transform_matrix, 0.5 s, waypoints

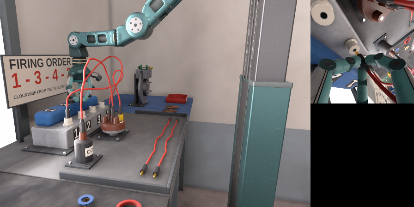R 548 37 949, -27 50 -82, -40 71 57, 12, tips 0 -11 150, 13 8 151, -14 8 151. Base. Camera 98 814 1130, 19 -96 -22, -98 -19 2
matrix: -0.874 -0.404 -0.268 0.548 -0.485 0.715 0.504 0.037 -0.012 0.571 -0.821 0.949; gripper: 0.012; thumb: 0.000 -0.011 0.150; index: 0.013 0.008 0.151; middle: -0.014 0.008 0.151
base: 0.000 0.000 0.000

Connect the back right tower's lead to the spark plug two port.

matrix: -0.875 -0.408 -0.261 0.548 -0.485 0.724 0.491 0.037 -0.011 0.556 -0.831 0.938; gripper: 0.000; thumb: 0.000 -0.010 0.149; index: 0.000 0.005 0.145; middle: 0.000 0.004 0.145
